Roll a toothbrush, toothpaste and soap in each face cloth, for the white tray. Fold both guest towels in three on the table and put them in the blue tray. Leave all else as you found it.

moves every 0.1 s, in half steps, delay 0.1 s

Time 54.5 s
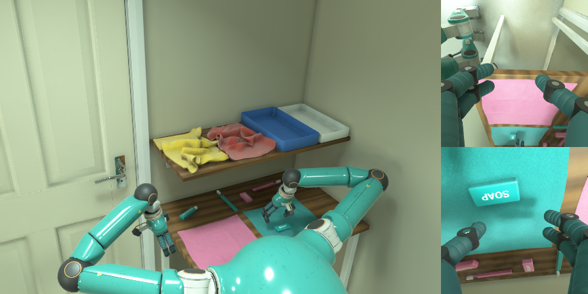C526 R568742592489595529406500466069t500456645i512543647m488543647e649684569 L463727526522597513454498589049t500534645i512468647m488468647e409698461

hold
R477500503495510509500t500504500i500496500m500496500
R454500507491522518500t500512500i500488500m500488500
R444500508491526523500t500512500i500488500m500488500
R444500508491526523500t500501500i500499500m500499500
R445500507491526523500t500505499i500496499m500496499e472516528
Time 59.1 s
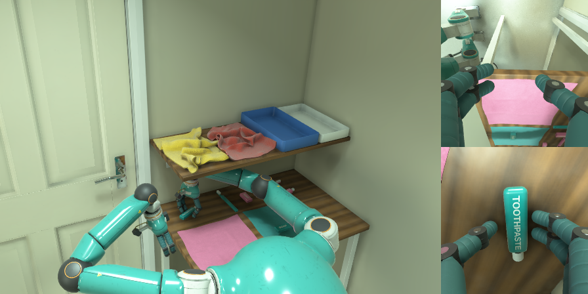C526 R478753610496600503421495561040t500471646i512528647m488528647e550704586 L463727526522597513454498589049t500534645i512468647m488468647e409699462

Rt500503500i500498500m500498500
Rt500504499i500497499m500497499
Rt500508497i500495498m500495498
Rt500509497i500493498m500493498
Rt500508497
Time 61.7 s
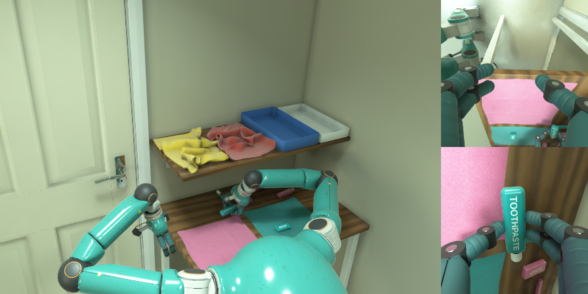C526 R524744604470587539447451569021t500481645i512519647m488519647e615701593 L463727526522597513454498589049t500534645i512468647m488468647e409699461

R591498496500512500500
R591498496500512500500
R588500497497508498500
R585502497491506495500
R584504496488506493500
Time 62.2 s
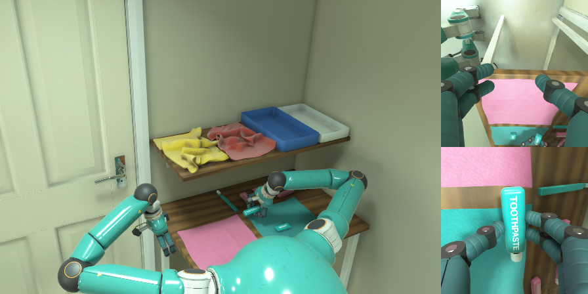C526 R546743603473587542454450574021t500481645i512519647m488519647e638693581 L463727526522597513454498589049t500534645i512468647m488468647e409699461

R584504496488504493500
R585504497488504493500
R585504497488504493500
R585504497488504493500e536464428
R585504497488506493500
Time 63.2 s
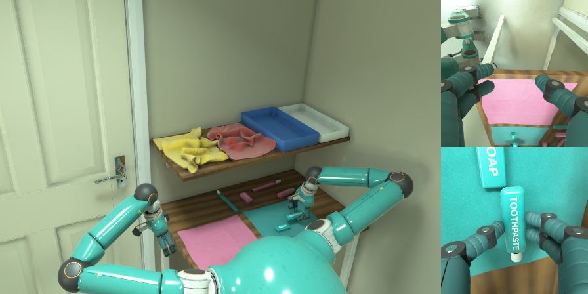C526 R592746600488597523456474586021t500481645i512519647m488519647e659673546 L463727525522597513454498589049t500534645i512468647m488468647e409699462

R506516494483500490500
R507514492483500490500
R506512494482500491500
R502508497
R501504498497500498500
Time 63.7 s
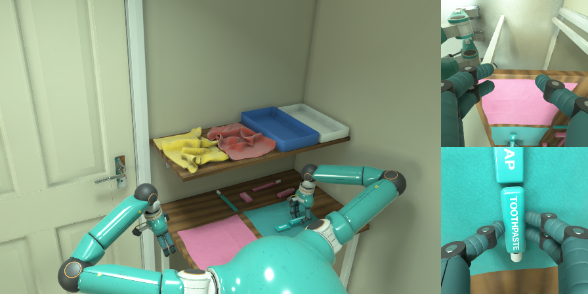C526 R594750598497600506455493589021t500481645i512519647m488519647e656676554 L463727526522597513454498589049t500534645i512468647m488468647e409699462

hold
hold
R498502499
R498506499
R498506496
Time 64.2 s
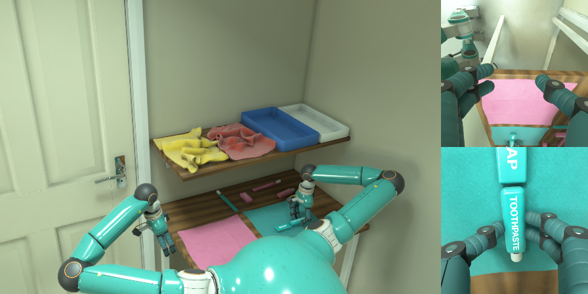C526 R594751598498600504454495589021t500481645i512519647m488519647e656676555 L463727526522597513454498589049t500534645i512468647m488468647e409699462

R498506496
hold
hold
hold
Rt500504499i500497499m500497499
Rt500501500i500499500m500499500
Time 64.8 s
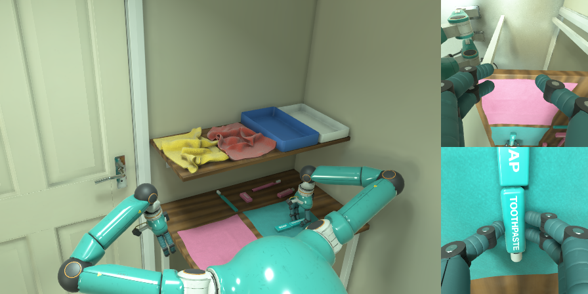C526 R594752597498600504454495589021t500481645i512519647m488519647e656677555 L463727526522597513454498589049t500534645i512468647m488468647e409699462

Rt500499500i500502500m500502500
Rt500497500i500503500m500503500
Rt500496500i500504500m500504500
hold
hold
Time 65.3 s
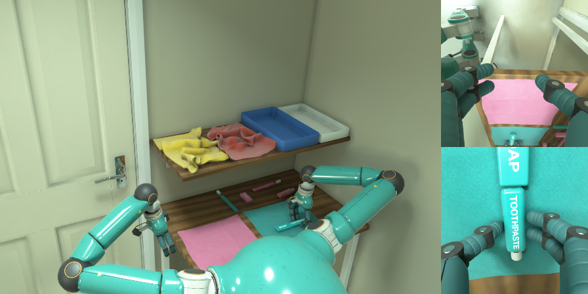C526 R594752597498600504455495589029t500477646i512523647m488523647e656677555 L463727526522597513454498589049t500534645i512468647m488468647e409699462

hold
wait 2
R500482500
R498464499502500501500
R489462503511492504500
R480472507524484507500
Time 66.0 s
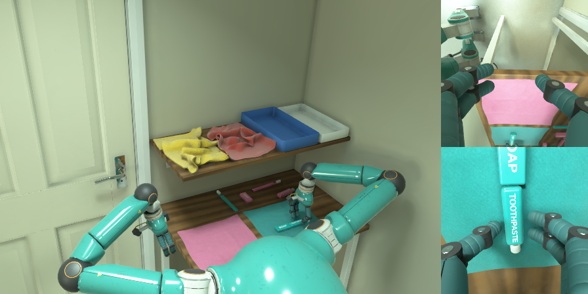C526 R593747597497600506454493589031t500475646i512524647m488524647e656676554 L463727526522597513454498589049t500534645i512468647m488468647e409699462

R476476509530482508500
R474478508529480510500
R469488509523476504500
R462500510515472498500
R457506509512468496500
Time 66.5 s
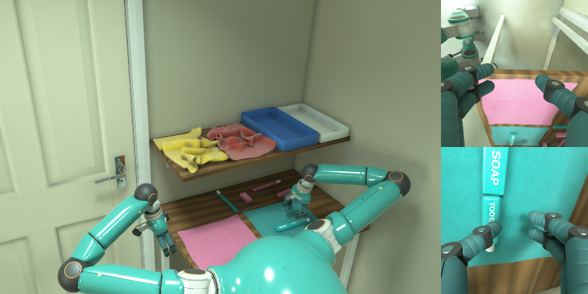C526 R587742600488596526441472576032t500475646i512524647m488524647e658674549 L463727525522597513454498589049t500534645i512468647m488468647e409699462

R459504510512468496500
R460504509514468497500
R458504508515470495500
R458504508513470494500
R459504510512468496500
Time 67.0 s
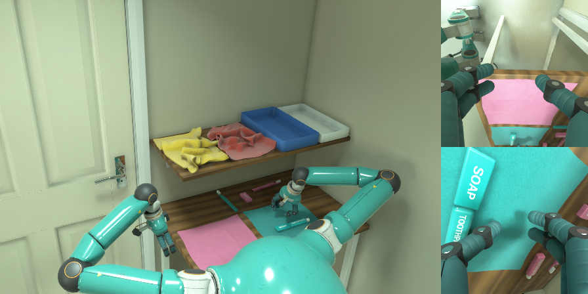C526 R574743603483592534419467549032t500475646i512524647m488524647e655678559 L463727526522597513454498589049t500534645i512468647m488468647e409699462

R459502510512468496500
R459502510514468497500
R459504510515470495500
R459504510513470494500
R457504514507472492500
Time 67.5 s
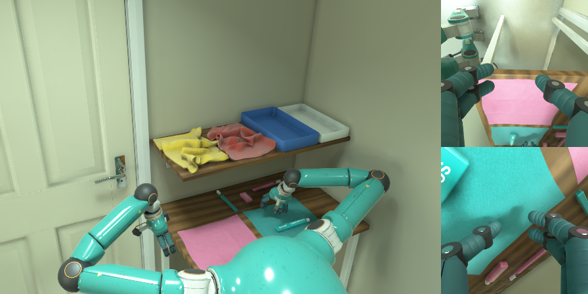C526 R564744606478589539408467522032t500475646i512524647m488524647e650684568 L463727526522597513454498589049t500534645i512468647m488468647e409699462

R455504520503474490500
R454504522503474488500e455530548
R454504522503476488500e453524544
R454502522503476488500
R455504520503476488500
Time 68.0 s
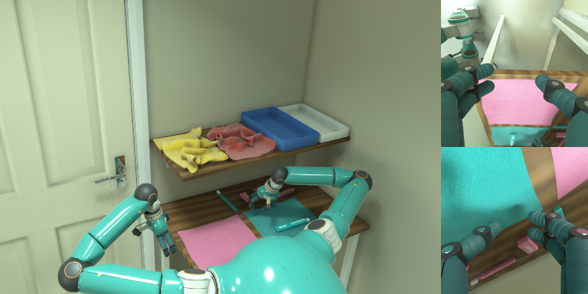C526 R551745611477590536403477495032t500475646i512524647m488524647e640692580 L463727526522597513454498589049t500534645i512468647m488468647e409699462

R454504522503476488500
R454504522503476488500
R454504522501476487500
R454504522503476488500
R454504522503476488500
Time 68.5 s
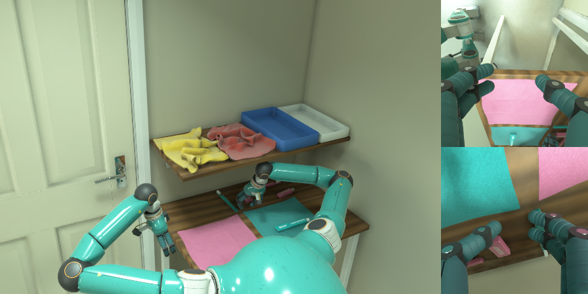C526 R540746617480592533404488474032t500475646i512524647m488524647e626698589 L463727526522597513454498589049t500534645i512468647m488468647e409699462

R455502520502476489500
R453504521502476489500
R458504519503478488500
R474502512502486492500
hold
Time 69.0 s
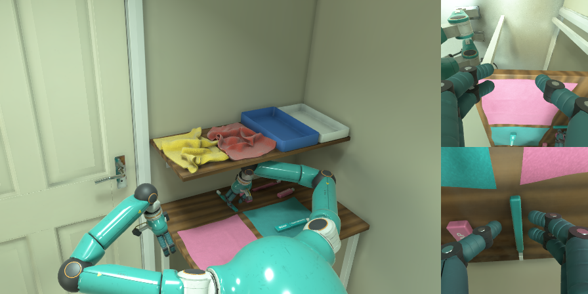C526 R527747623484594530412500452032t500475646i512524647m488524647e611701595 L463727526522597513454498589049t500534645i512468647m488468647e409699462

R500500500
hold
R499502502498500499500
R495506509490500494500
R492512514479498488500
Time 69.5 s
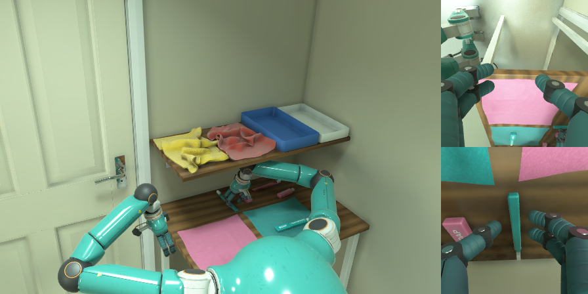C526 R527747623485595528413500451032t500475646i512524647m488524647e609702595 L463727526522597513454498589049t500534645i512468647m488468647e409699462

R490516517473496486500
R490516517473498486500
R493512512479498488500
R494510506485500491500
R495510504486500492500
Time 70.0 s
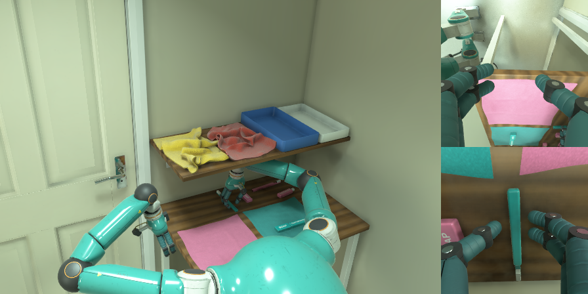C526 R525751627496600507414500450032t500475646i512524647m488524647e597703597 L463727526522597513454498589049t500534645i512468647m488468647e409699462

R498510503488500493500
R499510502493500496500
R500508500
hold
Rt500499500
hold
